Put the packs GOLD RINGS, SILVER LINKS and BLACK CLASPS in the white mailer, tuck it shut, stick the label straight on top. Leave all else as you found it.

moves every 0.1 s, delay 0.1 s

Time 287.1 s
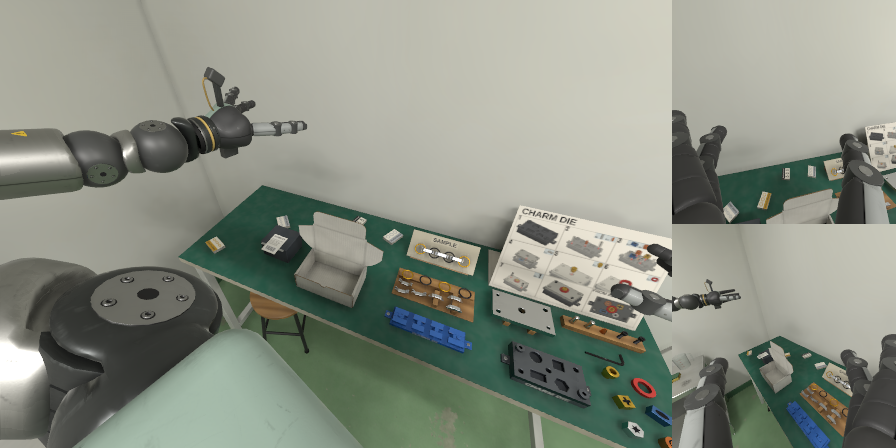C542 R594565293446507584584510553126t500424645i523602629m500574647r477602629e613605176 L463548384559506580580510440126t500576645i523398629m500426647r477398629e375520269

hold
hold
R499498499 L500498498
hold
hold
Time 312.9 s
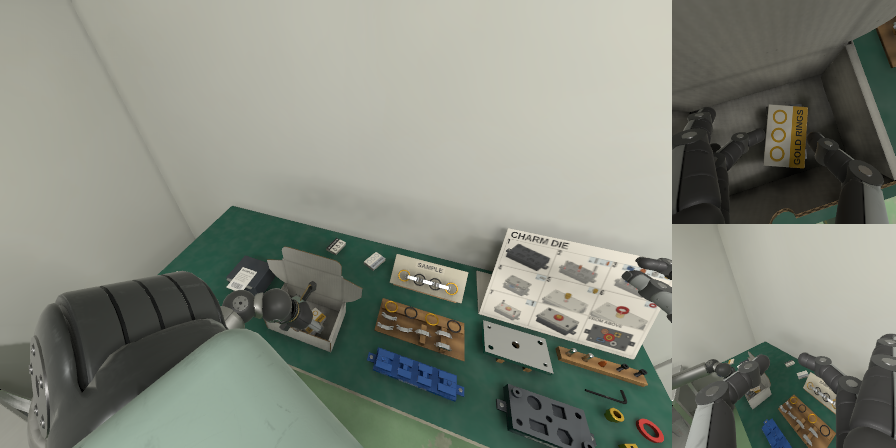C542 R594565293446507584584510553032t500474645i523601631m500524646r477601631e613605176 L476687345527590535576502434048t500536644i523418644m500471646r477418644e411629256

L493461496508503491500t500508500i500488492m500489500r500488492
L486461495512504487500t500511500i500488492m500487500r500488492
L477461498513503486500t500512500i500488491m500487500r500488491
L463463506509501491500i500490493r500490493
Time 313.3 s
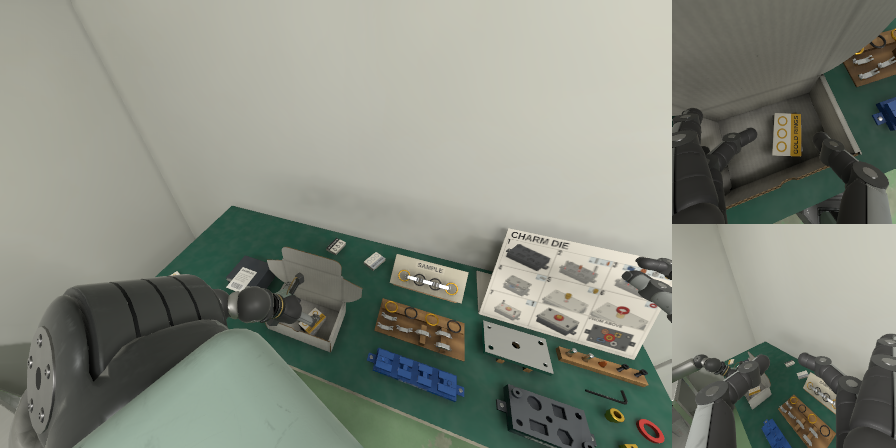C542 R594565293446507584584510553032t500474645i523601631m500524646r477601631e613605175 L472671344542579545573500431067t500544645i523407636m500459646r477407636e406624248

L452465515503499496500t500504500i500493494r500493494
L447466520500498499500
L446466521500498500500i500498498r500498498
L448467522500498500500
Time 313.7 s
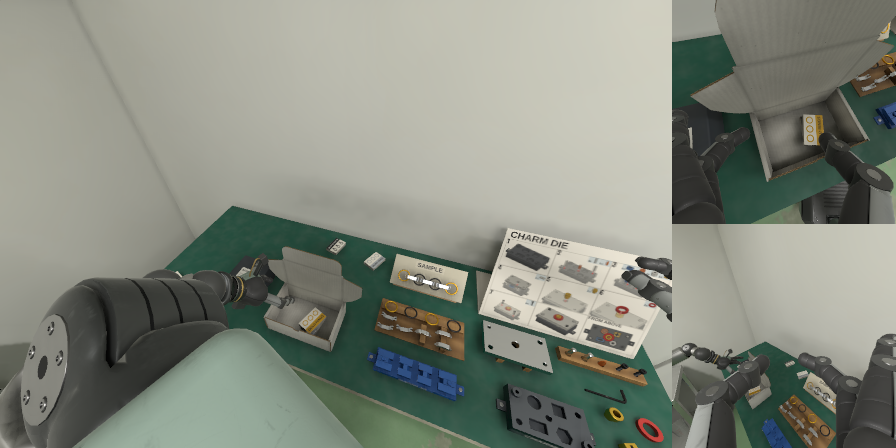C542 R594565293446507584584510553032t500474645i523601631m500524646r477601631e613605176 L453655351545574549573500432080t500550645i523399630m500453646r477399630e394613246

L452468526500498499500
L466476539500497500500
L484489553500497500500
L504502560500498500500e496496559
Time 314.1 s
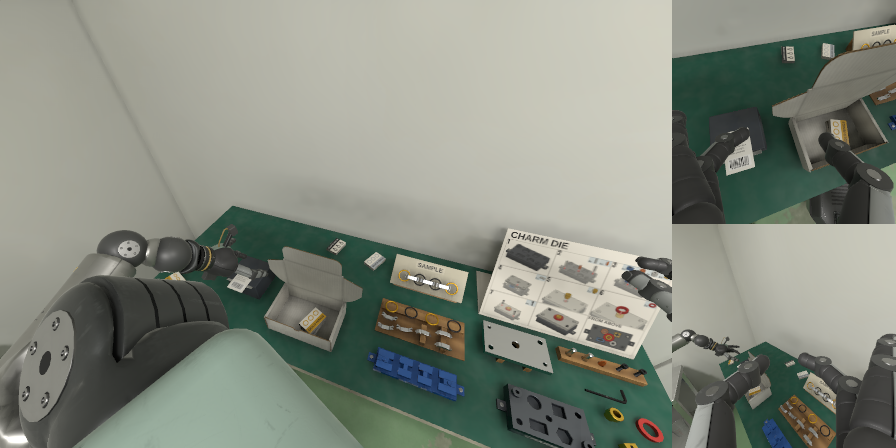C542 R594565293446507584584510553032t500474645i523601631m500524646r477601631e613605176 L436643366544574551576499435080t500550645i523398629m500453646r477398629e384603258

L518511561500498501500e502497561
L527517555499498502500
L534521550498498502500
L540525542497498503500
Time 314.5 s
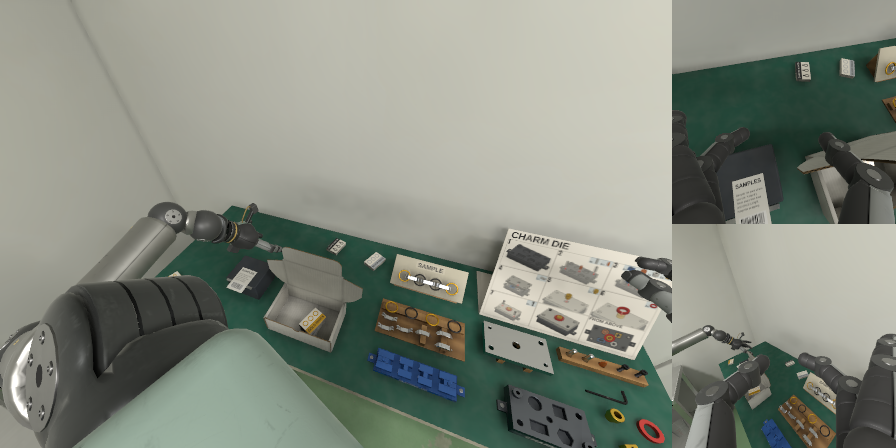C542 R594565293446507584584510553032t500474645i523601631m500524646r477601631e613605175 L444649391542575550577499436080t500550645i523398629m500452646r477398629e385602283

L544527536496498504500
L545528530496498505500
L542527525496498505500
L543527523496498504500
